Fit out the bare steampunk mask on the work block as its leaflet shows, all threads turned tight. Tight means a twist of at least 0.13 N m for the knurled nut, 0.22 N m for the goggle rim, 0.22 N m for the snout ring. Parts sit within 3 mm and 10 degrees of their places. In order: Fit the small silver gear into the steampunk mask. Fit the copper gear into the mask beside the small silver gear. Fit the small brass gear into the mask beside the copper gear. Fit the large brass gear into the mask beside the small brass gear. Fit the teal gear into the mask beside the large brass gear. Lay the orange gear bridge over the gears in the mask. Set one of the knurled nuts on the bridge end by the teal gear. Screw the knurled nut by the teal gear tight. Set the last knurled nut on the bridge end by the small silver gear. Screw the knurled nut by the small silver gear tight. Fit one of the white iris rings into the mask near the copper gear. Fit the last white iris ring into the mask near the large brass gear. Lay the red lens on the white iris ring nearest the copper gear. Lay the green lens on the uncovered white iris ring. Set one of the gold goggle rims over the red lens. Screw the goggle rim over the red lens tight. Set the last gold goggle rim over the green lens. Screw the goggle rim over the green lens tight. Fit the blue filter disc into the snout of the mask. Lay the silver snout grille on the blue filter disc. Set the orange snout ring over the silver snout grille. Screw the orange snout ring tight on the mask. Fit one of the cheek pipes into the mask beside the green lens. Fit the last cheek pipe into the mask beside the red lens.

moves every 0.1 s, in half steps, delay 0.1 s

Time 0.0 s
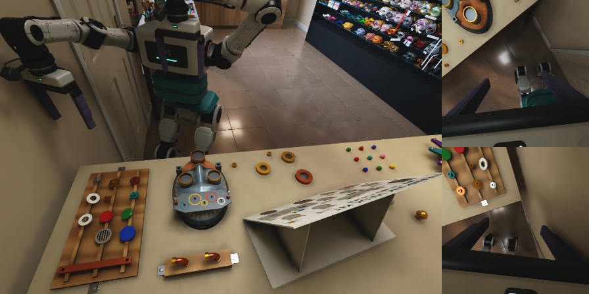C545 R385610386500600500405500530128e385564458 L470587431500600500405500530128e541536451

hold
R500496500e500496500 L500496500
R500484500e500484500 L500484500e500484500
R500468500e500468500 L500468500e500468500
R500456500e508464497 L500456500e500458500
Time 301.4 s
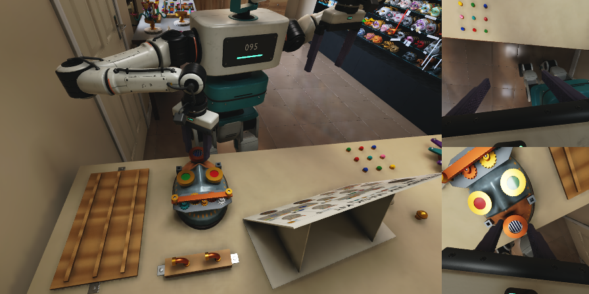C545 R486628370500600500423500563059e412567378 L595577432500600500407500462128e644528487

R502500502502544500507
hold
hold
hold
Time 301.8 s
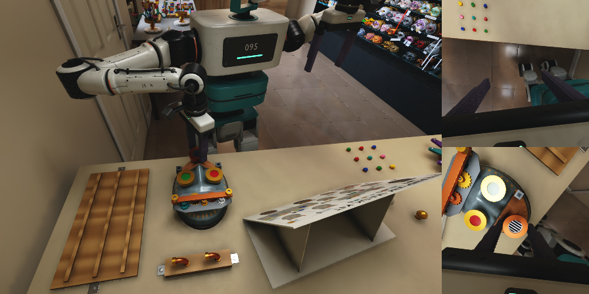C545 R487628371500600500443500582066e412567378 L596577432500600500407500462128e644528487

hold
R500500500500494500500
R500500500500468500500
R500500500500438500500e496494500
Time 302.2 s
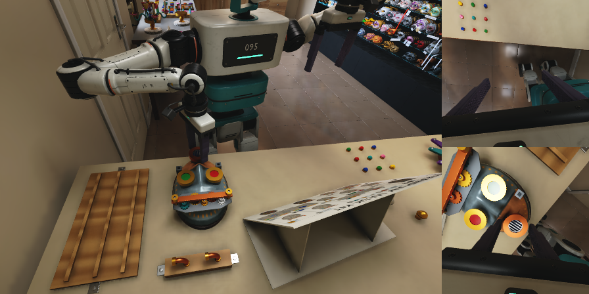C545 R487628371500600500438500579066e412567378 L596577432500600500407500462128e644528487

R500500500500414500500
R500500500500400500500
R500500500500394500500
R500500500500392500500
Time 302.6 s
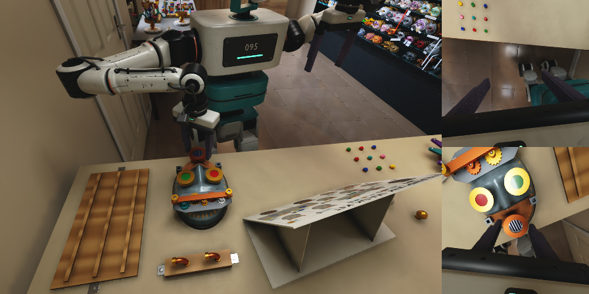C545 R487628371500600500403500522066e412567378 L596577432500600500407500462128e644528487

R500500500500392500500
R500498500500392498500e498496502
R500500500500390500500
R500500500500394500500
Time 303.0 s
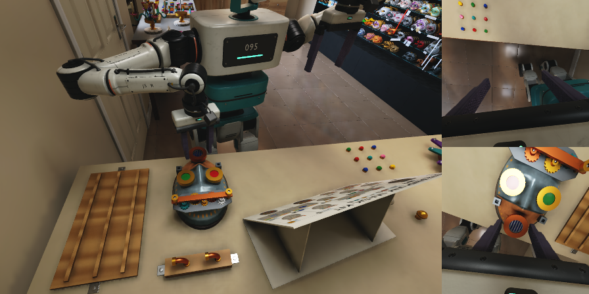C545 R487627371500600500418500443066e412567378 L596577432500600500407500462128e644528487

R500500500500408500500
R500500498500426500500
R500500500500456500500
hold
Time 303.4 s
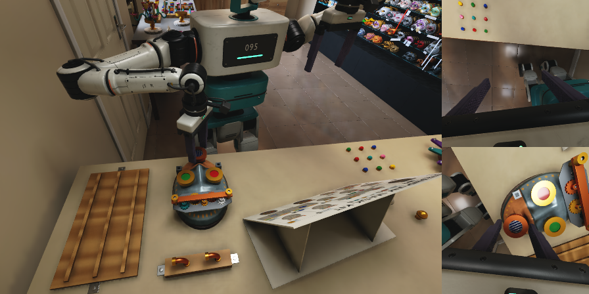C545 R487627370500600500468500405066e412568378 L596577432500600500407500462128e644528487

hold
R500500500500500500488
hold
hold
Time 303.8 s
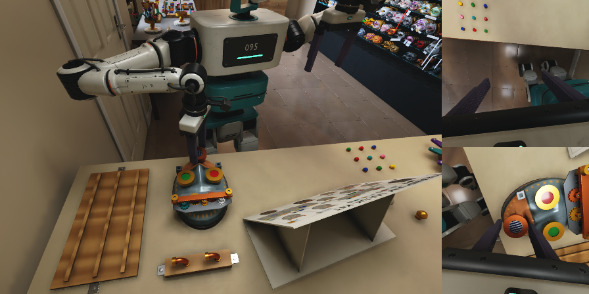C545 R487627371500600500471500404061e412568378 L596577432500600500407500462128e644528487

hold
R500500500500506500500
R500500500500532500500
R500500500500562500494e498490500
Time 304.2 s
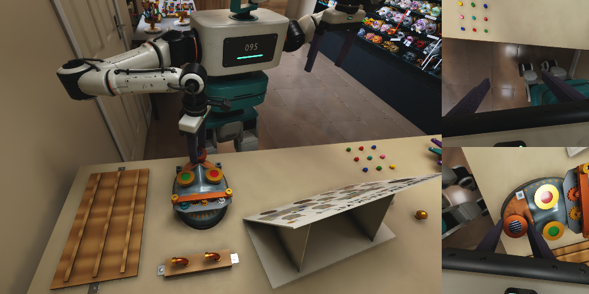C545 R487627370500600500461500408059e412568378 L596577432500600500407500462128e644528487

R500500502500586500500
R500500502500602500500
R500500502500606500500
R500500502500608500500
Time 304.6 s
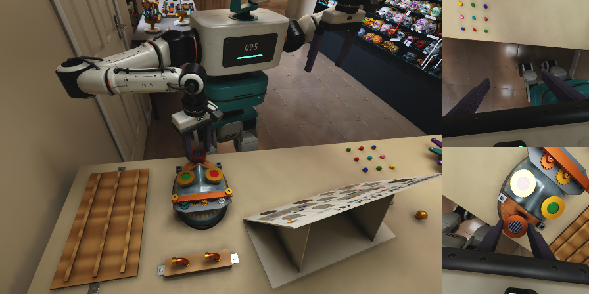C545 R487627370500600500409500458058e412567378 L596577432500600500407500462128e644528486

R500500502500608500500
R500500502500608500500
R500500502502608500500e498496500
R502500502502606500500
